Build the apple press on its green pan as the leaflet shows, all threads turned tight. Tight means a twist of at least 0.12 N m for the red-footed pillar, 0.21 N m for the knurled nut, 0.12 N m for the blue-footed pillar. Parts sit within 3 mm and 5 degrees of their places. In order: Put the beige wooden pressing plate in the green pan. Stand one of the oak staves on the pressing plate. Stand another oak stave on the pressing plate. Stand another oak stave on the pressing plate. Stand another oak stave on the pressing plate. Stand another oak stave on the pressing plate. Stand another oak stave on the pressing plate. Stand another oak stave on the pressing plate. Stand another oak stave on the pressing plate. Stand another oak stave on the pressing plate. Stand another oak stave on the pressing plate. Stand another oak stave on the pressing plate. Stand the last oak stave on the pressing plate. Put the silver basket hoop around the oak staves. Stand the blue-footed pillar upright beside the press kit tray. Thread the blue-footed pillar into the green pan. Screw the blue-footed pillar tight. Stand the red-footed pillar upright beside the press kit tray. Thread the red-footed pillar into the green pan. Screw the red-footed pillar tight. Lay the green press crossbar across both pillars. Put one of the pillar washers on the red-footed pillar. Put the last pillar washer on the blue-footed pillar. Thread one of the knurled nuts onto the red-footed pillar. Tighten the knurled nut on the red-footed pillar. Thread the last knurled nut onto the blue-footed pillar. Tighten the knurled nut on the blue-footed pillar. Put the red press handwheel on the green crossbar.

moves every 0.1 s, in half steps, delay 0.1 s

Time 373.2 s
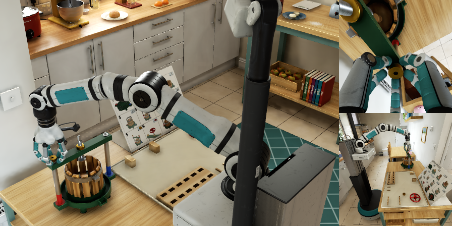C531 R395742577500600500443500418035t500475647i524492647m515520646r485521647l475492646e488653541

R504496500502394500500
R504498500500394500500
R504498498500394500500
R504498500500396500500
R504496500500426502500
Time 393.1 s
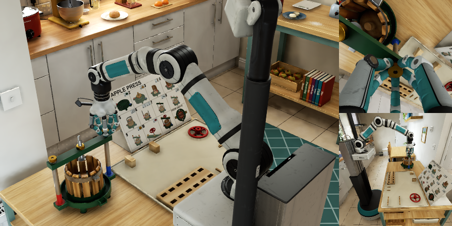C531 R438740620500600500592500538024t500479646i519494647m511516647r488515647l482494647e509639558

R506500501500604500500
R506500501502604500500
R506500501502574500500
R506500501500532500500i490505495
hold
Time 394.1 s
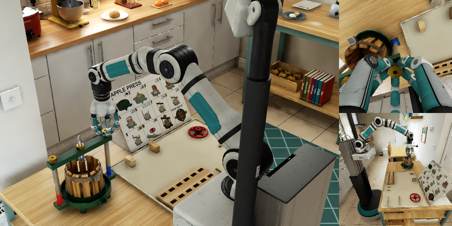C531 R438740620500600500586500450024t500479646i518494647m510516647r488516647l481494647e509639558

R506502501500490500500l499500500
R506502501500482500500t500499500i501500500m501500500r500501500
R504500500500454500500m501501500r500501500
R504498500500422500500t500499500i502499500m501502500r499502500l499500500
R504498500500402500500t500497500i503499500m502503500r498503500l497500499
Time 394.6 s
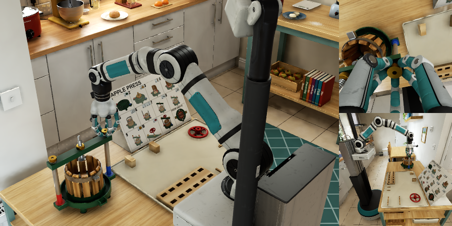C531 R438741620500600500594500466028t500477647i520494647m512517647r487517647l478493648e509639558

R504498500500396500500
R502498500500396500500
R502498500500396500500t500500499i502499500m502501500r499501500l498499500
R502498500500396500500t500501500l499499500
R504496500500396502500
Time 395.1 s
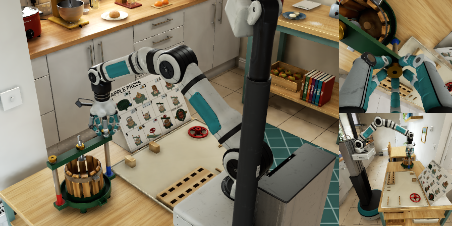C531 R438741620501600500582500557034t500474647i523493647m514520647r485520647l476492647e509639558

R504496500500396502500
R504498500500398500500l501500500
R502500498500398500500
R502498498500396500500
R504498500500396500500
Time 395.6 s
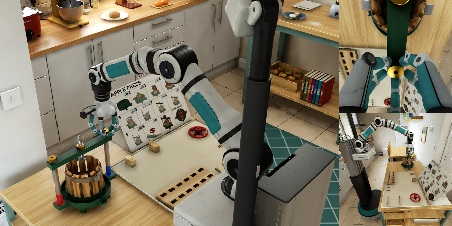C531 R438741620500600500500500600035t500475647i524492647m515521647r485520647l476492647e509639558

R504498500500396500500
R504498500500396500500
R502498500500396500500
R502498500500396500500
R504498500500396500500
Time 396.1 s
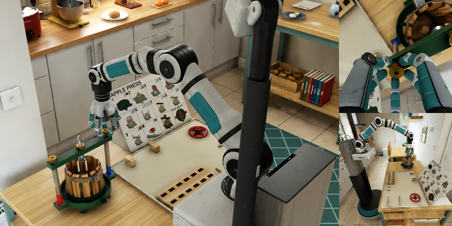C531 R438741620500600500417500556035t500475647i524492647m515521647r485520647l476492647e509639558

R504498500500396500500
R504498498500398500500
R504498498500398500500
R502498500500396500500
R502498500500396500500
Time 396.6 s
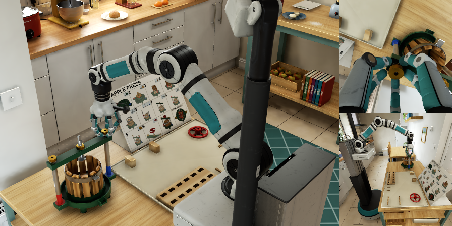C531 R438741620500600500407500464035t500475647i524492647m515521647r485520647l476492647e509639558

R504498500500396500500
R504496500500396500500
R504498500500396500500
R502498498500396500500
R502498498500396500500
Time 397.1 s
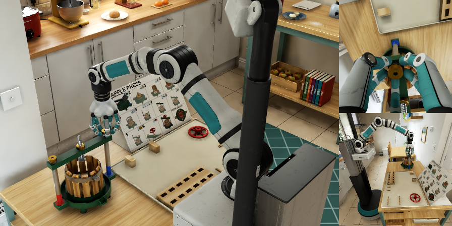C531 R438741620500600500477500403035t500475647i524492647m515521647r485520647l476492647e509639558

R504498500500396502500
R504498500500400502500
R504498500500432500500
R504498500500472500500
hold
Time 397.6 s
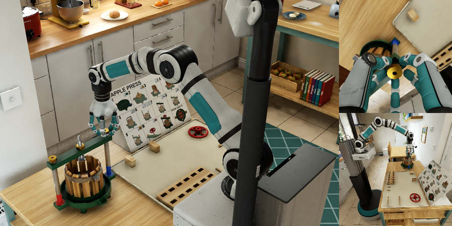C531 R438741620500600500559500420035t500475647i524492647m515521647r485520647l476492647e509639558

hold
R502498498500504500500t500502500i499501500m499498500r502499500l502501500
R502498498500506500500t500505500i495502500m497495500r504496500l505502500
R504498500500508500500t500506500m496495500r504495500l506502500
R504498500500510500500t500506499i494502499m496495499r504495499l506502499
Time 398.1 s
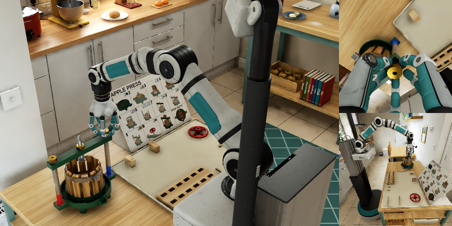C531 R438741620500600500560500420031t500477647i523493647m514519647r486519647l478493647e509639558

R504498500500518500500t500500499i494502499m496495499r501498499l501500498
R504498500500534500500t500502499i498500499m498498499r502497499l504501498
R504498500500564500500t500506497i495502497m495494496r504493496l509502496
R504498500500590500500t500509497i492503496m494492495r506490495l513503495
R504498500502604500500t500509496i492503495m493492494r507490494l513503494
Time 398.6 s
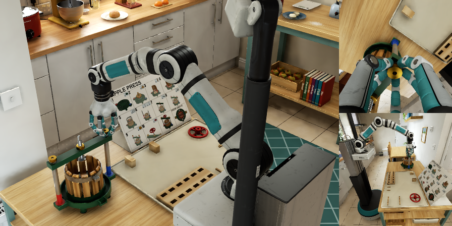C531 R438741620500600500534500406025t500479647i519494647m512515647r488517647l478494647e509639558

R504498500502608500500i490503495m492491494r507489494l514503494
R504498500500608502500t500509495i489503494m491490493r508488493l515503493
R504496502500606502500r508487493l516503493
R504496502500606500500l515503493
R504498502500608500500t500509496
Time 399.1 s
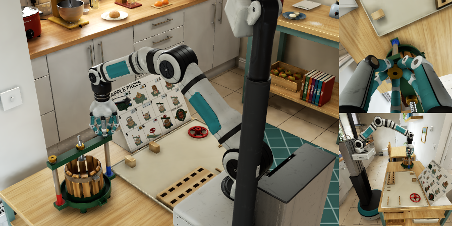C531 R438741620500600500440500420023t500481646i518495646m512515647r489517647l480494647e509639558

R506498503500608500500r507487493
R506496503500606500500
R506498503500606500500
R506498503500608500500
R506496503500608500500m489490493
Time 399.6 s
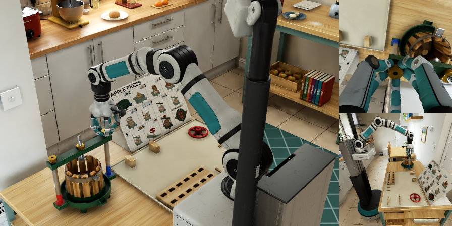C531 R437741620500600500400500506023t500481647i519495646m512515647r489517647l480494647e509639558

R506498503500608500500
R506498503500608500500
R506498501500606500500
R506498501500606500500
R506498501500608500500
